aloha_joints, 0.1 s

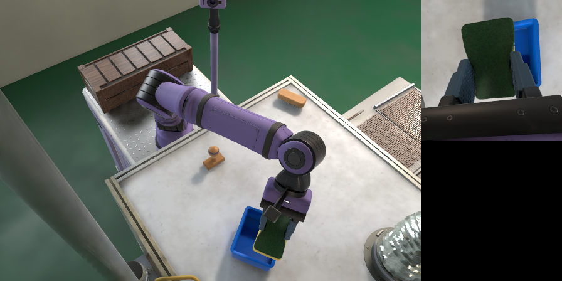R joints -142 -31 -116 66 123 -91 73, 895 -174 133, 26 -43 -86, -85 -53 1, 47. Camera 1044 -454 856, -48 34 -81, 58 81 -1
[-2.475, -0.537, -2.023, 1.149, 2.144, -1.580, 1.279, 0.50]

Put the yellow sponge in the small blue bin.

[-2.431, -0.563, -1.978, 1.112, 2.249, -1.643, 1.252, 0.48]
